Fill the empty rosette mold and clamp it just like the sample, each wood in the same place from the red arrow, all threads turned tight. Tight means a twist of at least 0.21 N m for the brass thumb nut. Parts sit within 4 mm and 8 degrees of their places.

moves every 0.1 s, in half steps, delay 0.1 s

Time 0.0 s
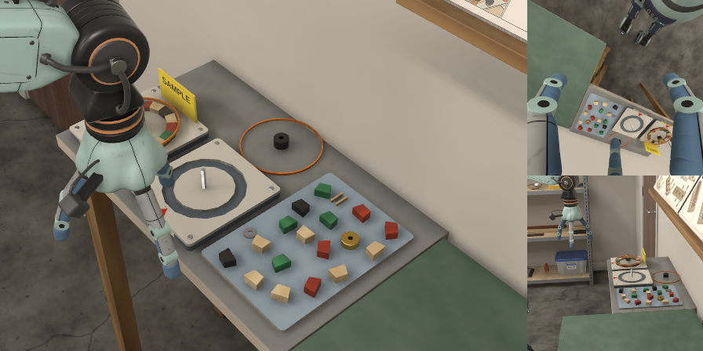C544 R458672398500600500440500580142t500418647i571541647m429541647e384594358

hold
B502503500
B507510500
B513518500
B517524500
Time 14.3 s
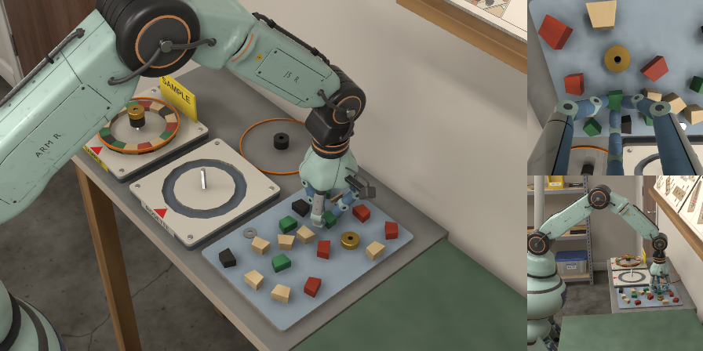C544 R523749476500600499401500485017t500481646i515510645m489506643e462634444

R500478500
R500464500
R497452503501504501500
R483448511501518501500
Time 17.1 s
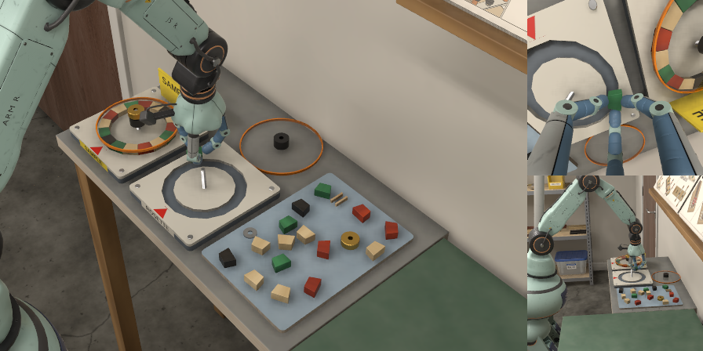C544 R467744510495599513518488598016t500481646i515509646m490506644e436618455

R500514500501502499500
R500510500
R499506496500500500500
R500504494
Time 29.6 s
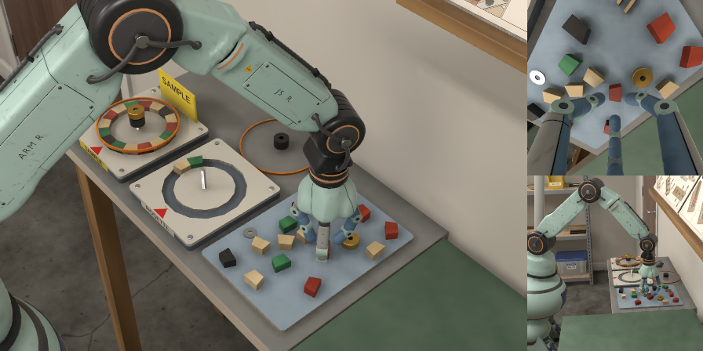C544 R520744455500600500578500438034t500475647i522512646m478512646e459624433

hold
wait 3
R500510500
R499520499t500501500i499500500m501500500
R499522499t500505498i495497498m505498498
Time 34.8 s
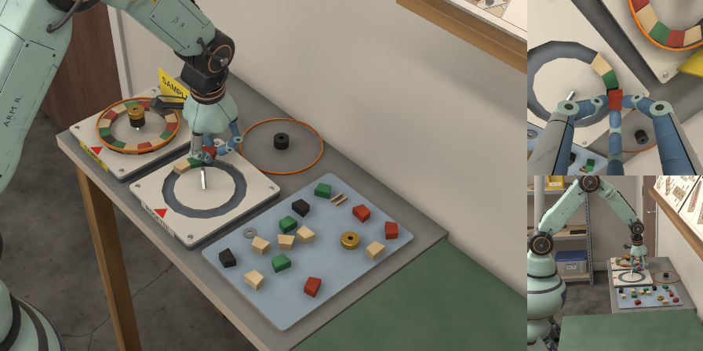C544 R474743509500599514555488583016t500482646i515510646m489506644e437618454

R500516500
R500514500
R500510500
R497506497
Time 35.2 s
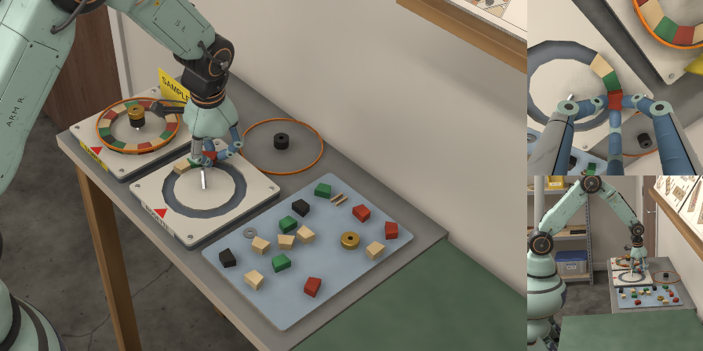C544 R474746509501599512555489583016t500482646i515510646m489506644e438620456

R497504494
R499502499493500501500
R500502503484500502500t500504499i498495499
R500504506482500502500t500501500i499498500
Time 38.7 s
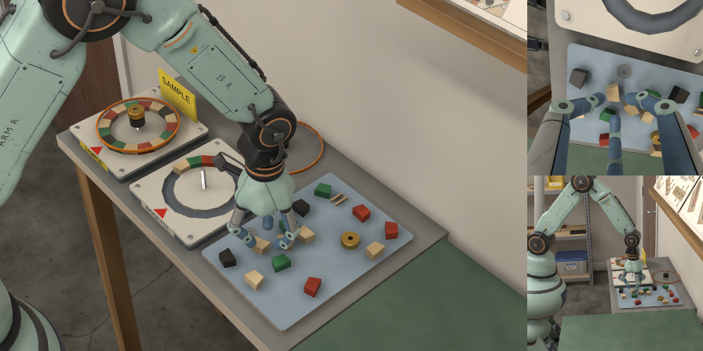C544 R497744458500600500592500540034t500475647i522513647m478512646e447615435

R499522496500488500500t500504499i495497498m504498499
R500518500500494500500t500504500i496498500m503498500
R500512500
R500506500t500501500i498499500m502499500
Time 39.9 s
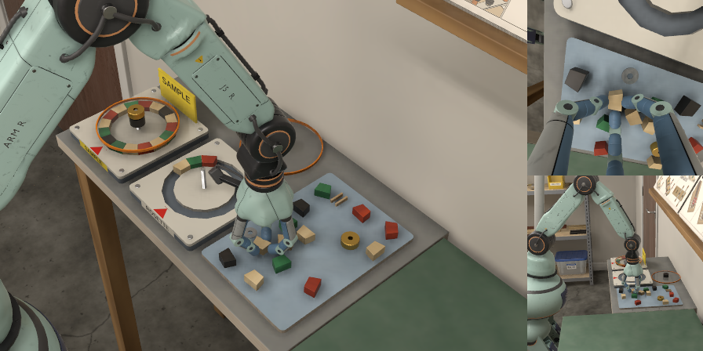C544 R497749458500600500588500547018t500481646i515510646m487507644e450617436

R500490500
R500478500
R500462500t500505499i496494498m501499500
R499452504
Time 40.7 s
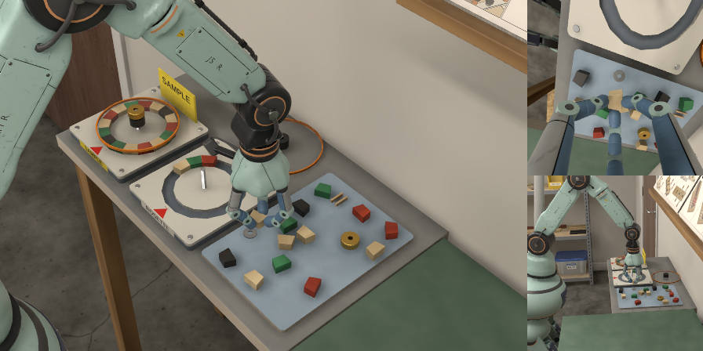C544 R494736464501600502587498548017t500482647i514510646m488506644e441611435

R455512628510492496500
R454526629510492496500
R457530618510492496500
R461530602510492496500
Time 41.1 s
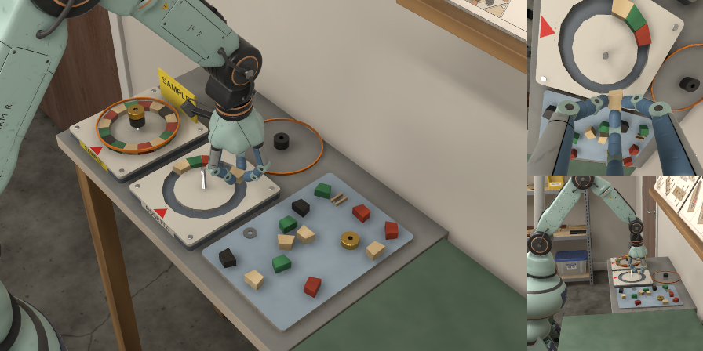C544 R485738491504600508584492553017t500482647i514510646m488506644e438614445

R475524568i497493497
R490518533504498499500
R497510511
hold
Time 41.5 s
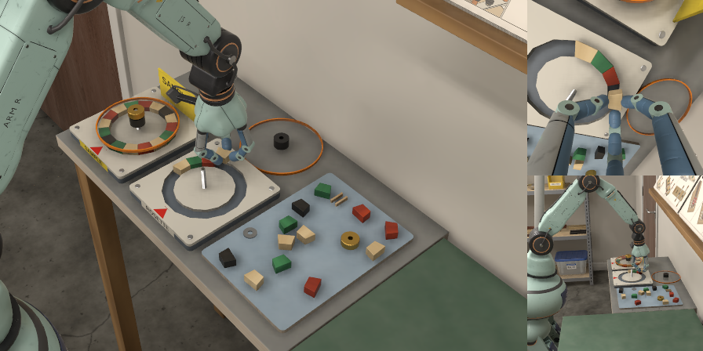C544 R480743507506599512582488556017t500482647i515510646m488506644e438618453

hold
hold
hold
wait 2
R501502499500500503500
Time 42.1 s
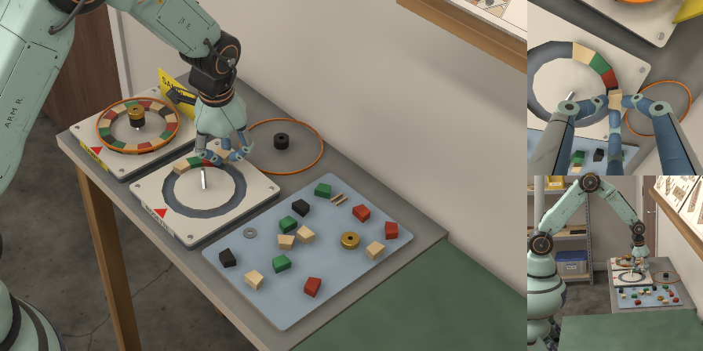C544 R479743507506599513582488556017t500482647i515509646m488506644e438618453

R503506497500500506500
R503512497501500504500
R501516499
R500514500
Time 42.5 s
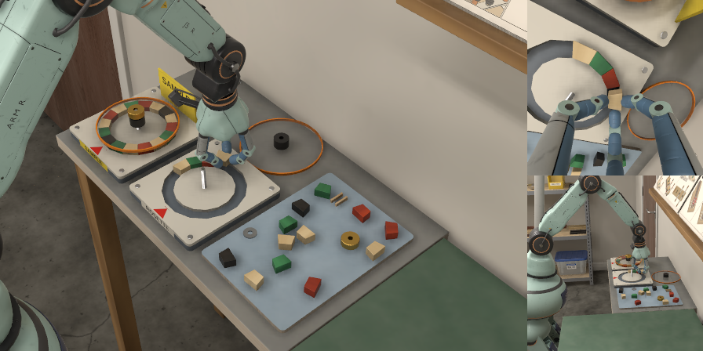C544 R480745507503599513582490556017t500482647i515509646m488506644e439619453

R500510500
R497506497
R496504496499500501500
R497504500493500504500
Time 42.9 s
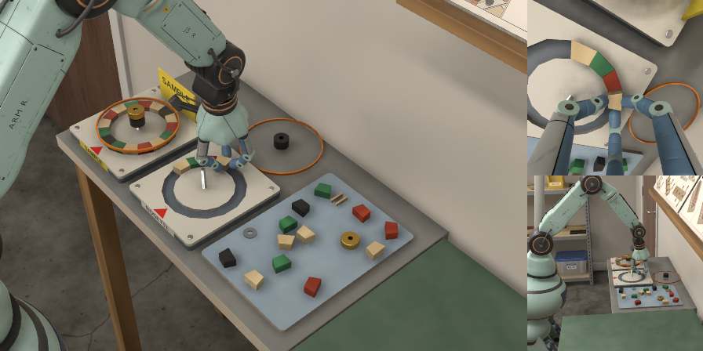C544 R479747506503599513582490556017t500482647i515509646m488506644e440620454

R500504503487500507500t500504498i497495498
R501504504483500509500t500501499i499498499
R501502504484500507500t500499500i501500500m499501500
R501500504490500504500t500497500i503501500m497502500
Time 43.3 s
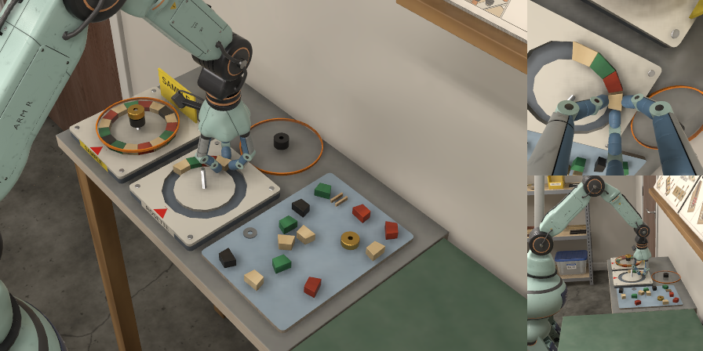C544 R479748507498600503583500556018t500481646i515510646m488506644e441623457

R501500501t500496500i504502500m496502500
R500500500
Rt500497500i502501500m497502501
R500498500i501500500m496503502
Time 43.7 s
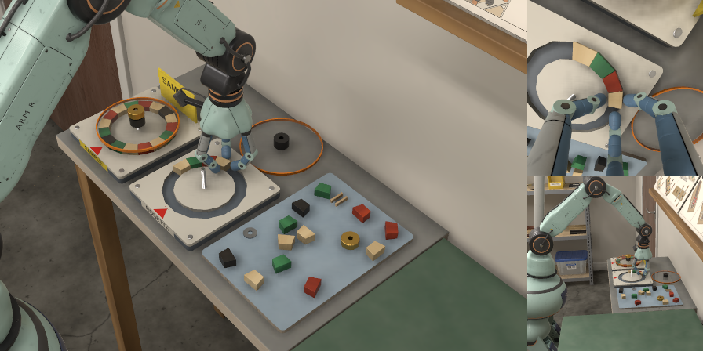C544 R479748507497600501583502556026t500477646i519512646m485508644e442625458

R500492500t500499500i501500500m496503502
R500486500t500498500i503501501m495503502
R503478500500502500500
R510472496t500499500
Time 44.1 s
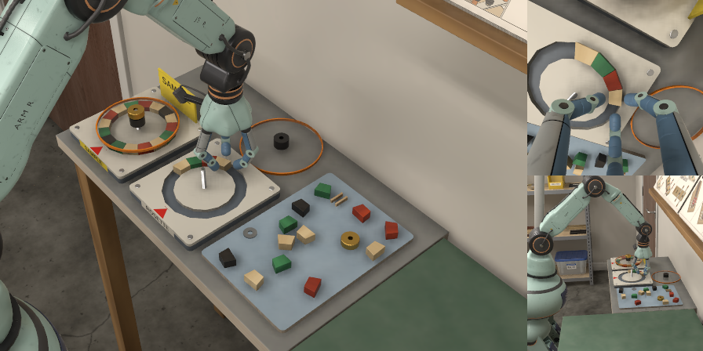C544 R479746507497600501583502556032t500475647i521512646m480511646e441624458

R531472483500508500500i501500500
R558480470500516500500
R586490456499522499500
R604498446499526499500
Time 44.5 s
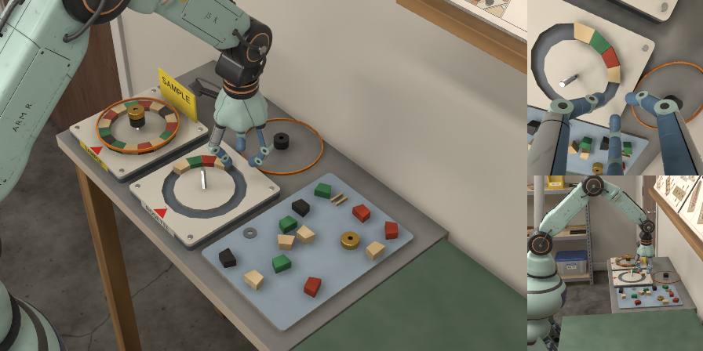C544 R489740502497600501587502549034t500474647i522513647m479512646e443622454

R614502441499528499500
R616504440499528499500
R617508439497530497500
R616512440499530496500
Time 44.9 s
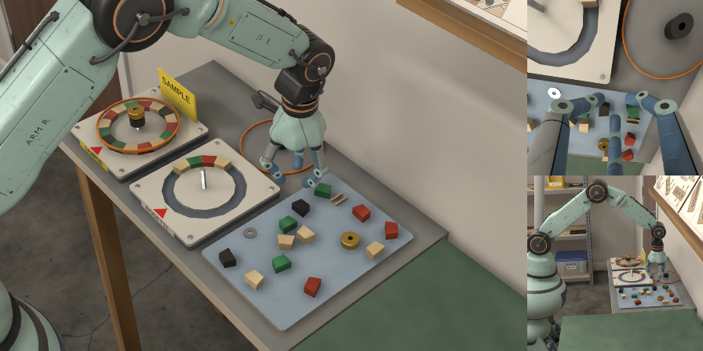C544 R513741489498600501596502529034t500474647i522513647m479512646e454628449

R609514444499528496500
R599514449500524497500
R573512463500518497500
R548508477500512497500
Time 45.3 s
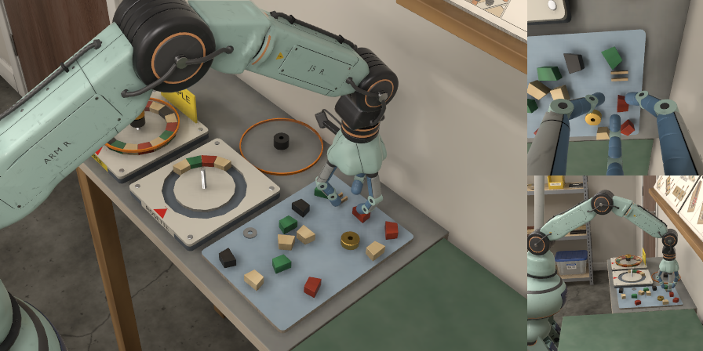C544 R536744477499600500599501510034t500474647i522513647m479512646e466639444

R523504489
R506502497499502499500
hold
R499500501
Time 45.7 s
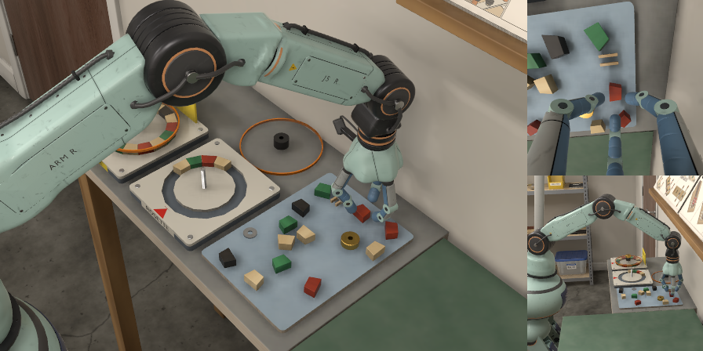C544 R540745475500600500600500506034t500474647i522513647m479512646e470644443

hold
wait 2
R500508500
R500518503i499499500m501500500
R500522503t500504499i494497498m505497498
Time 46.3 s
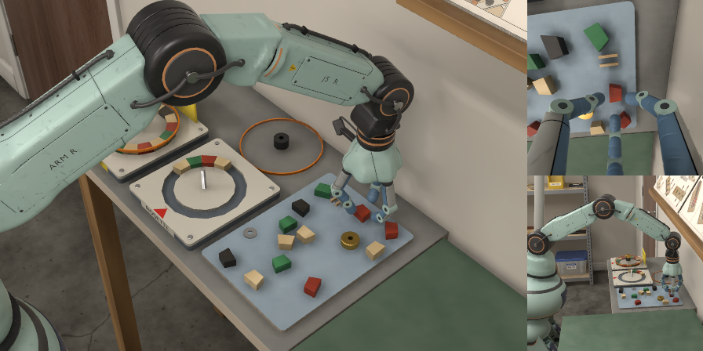C544 R540746475500600500600500506034t500474647i522513647m479512646e470644443

R501518501t500505500i496498500m503498500
R500512500t500501500i498499500m501499500
Rt500504499i495497498m504497499
Rt500501500i498499500m501499500
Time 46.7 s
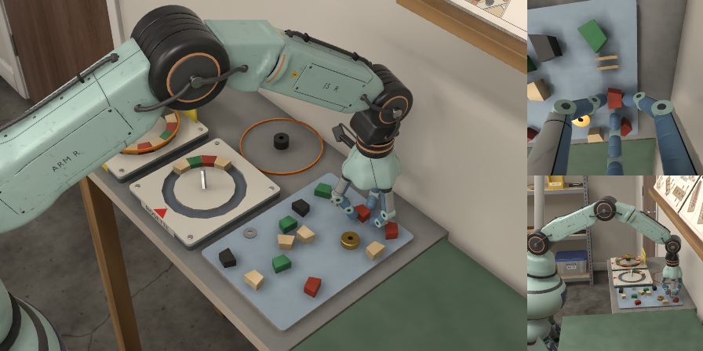C544 R540749476500600500600500506027t500478646i518511646m482511646e471646444

Rt500504499i495497498m504498498
Rt500499500i501500500m499501500
Rt500503499i497498498m503498499
Rt500504498i496497498m504498499
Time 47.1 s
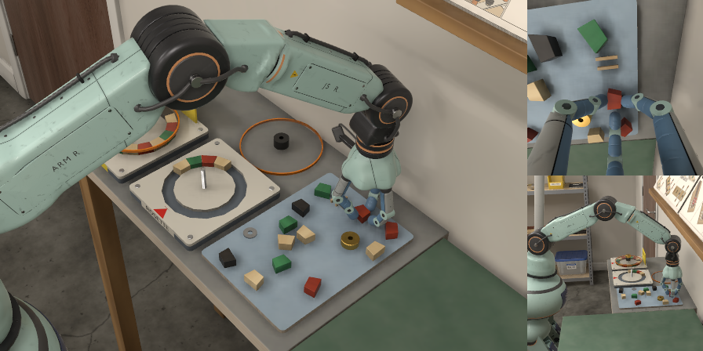C544 R540749476500600500600500506023t500479646i516510645m484509645e470646444

hold
hold
R500490500t500503499
R500476500i497496499
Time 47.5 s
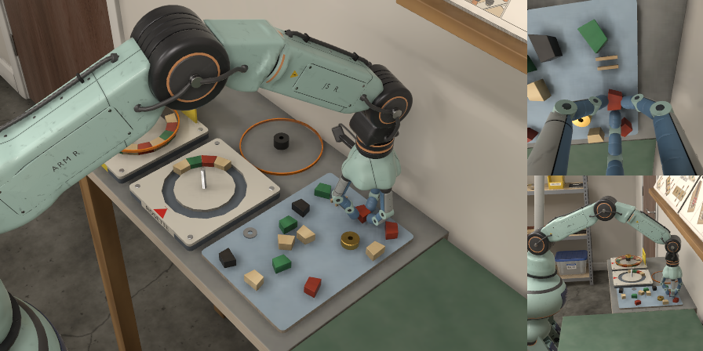C544 R540749476500600500600500506018t500481645i514510645m488507644e470646444

R500456500
R500442500i497495499m501499500
R500434500
R499430501
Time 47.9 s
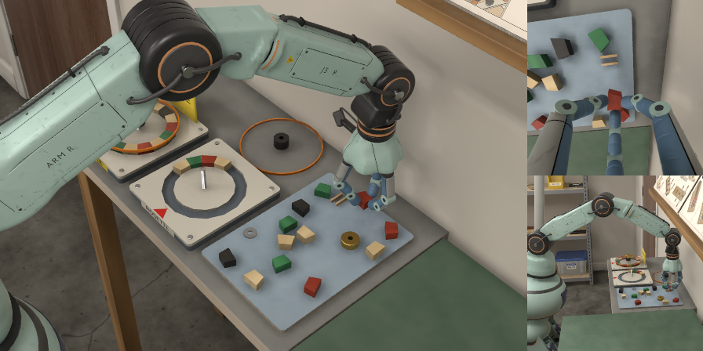C544 R540739476500600500600500506017t500480645i514509646m488507644e468642443

R482434504501506501500
R462446510501514501500t500505499m501500500
R438464517500522503500
R415482523501528504500i496495498
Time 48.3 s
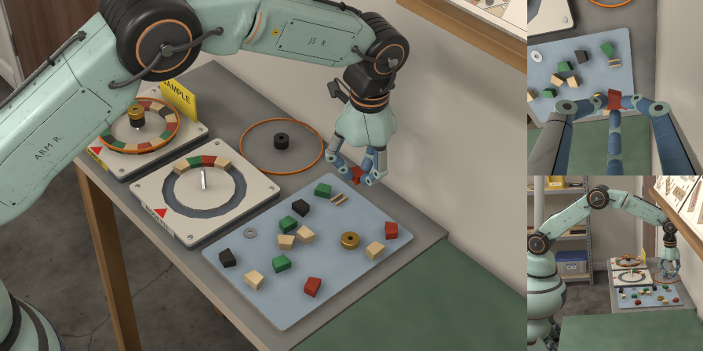C544 R534726477500600500600500499017t500481646i514509646m489506644e463633441

R398492529503536506500
R387496532501540507500
R380500533501540507500
R379500532501542507500
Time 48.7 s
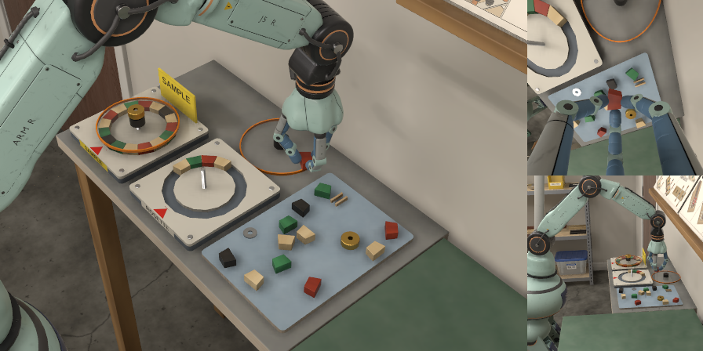C544 R511724484497600502596504472016t500481646i514509646m490506644e451621442

R379502532500542508500i496494497
R377508533500542508500
R380520533500542508500
R381528532500542508500
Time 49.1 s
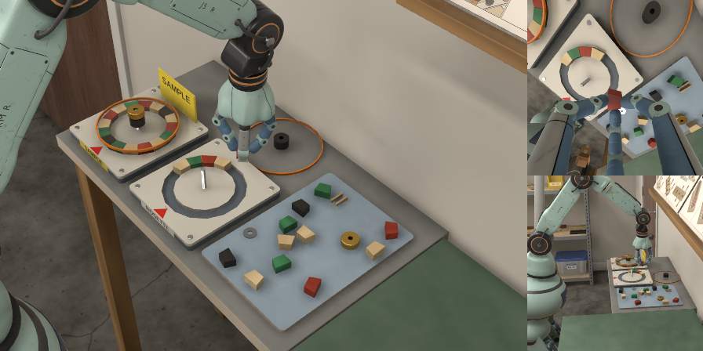C544 R484726491493600504582508443016t500481646i514509646m490506644e438612442

R388534530500538508500
R397540527500534508500
R420542522499528507500
R439542516500522506500
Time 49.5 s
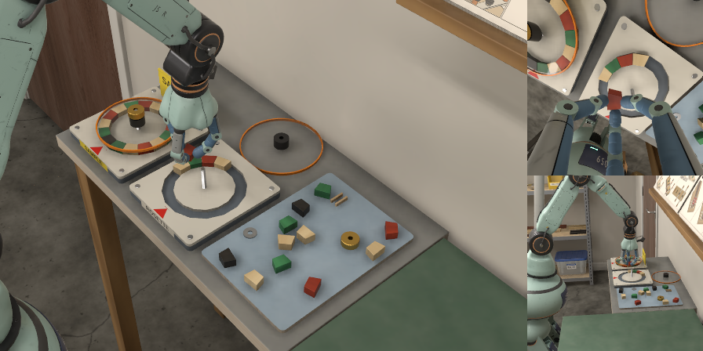C544 R461734497489599506563511423016t500481646i514509646m490506644e431610445

R463538509501512504500
R484534504501506501500
R496524501500502500500i497493498
R500516500
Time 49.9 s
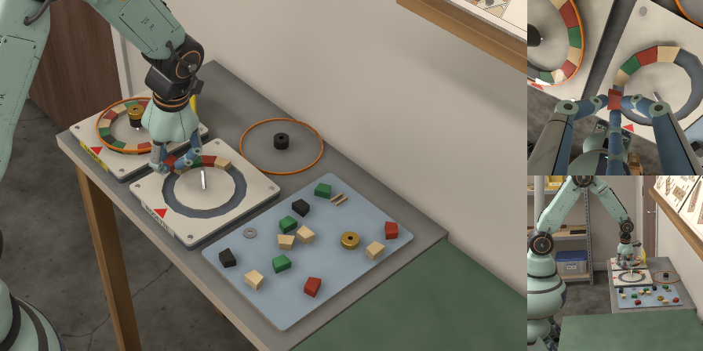C544 R454742499488599507556513418016t500481646i514509646m490506644e430612449

hold
hold
hold
hold
hold
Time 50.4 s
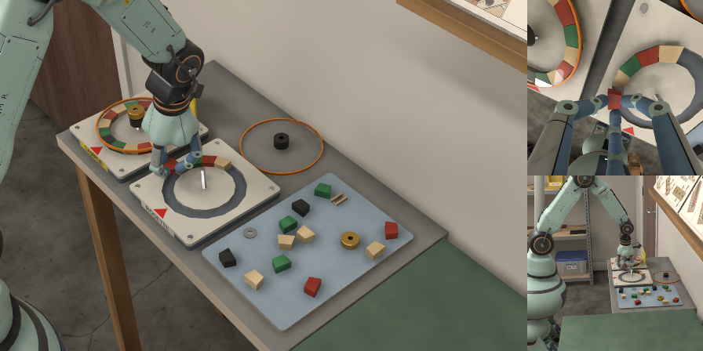C544 R454743499488599507556512418017t500481646i515509646m490506644e431613450

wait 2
R501504499496500501500
R501506499494502503500
R500510500496502501500
R499514499
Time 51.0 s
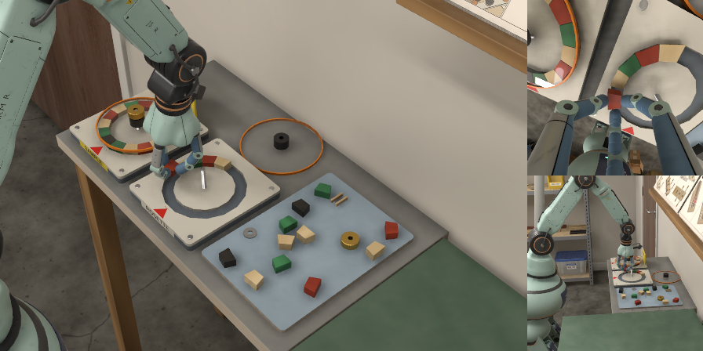C544 R454744499487599505555511417017t500481646i515509646m490506644e432614451

R500516500
R501512499
R504506499
R504504499
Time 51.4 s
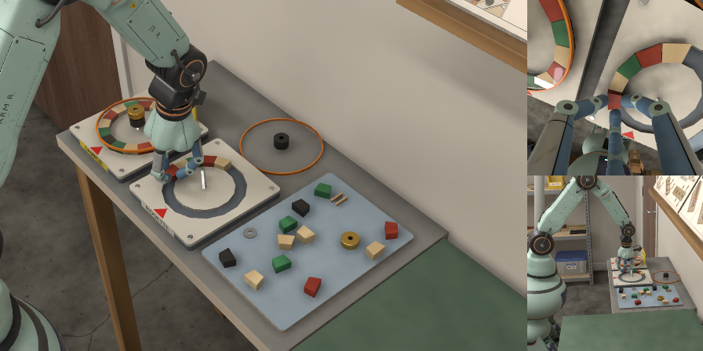C544 R455747499487599504555511417017t500481646i515509646m490506644e433615453

R503504500496500493500
R499504501493500487500t500503499i497495498
R494504503490500485500t500502499i499499499
R494502503491500486500t500499500i501501500m499501500
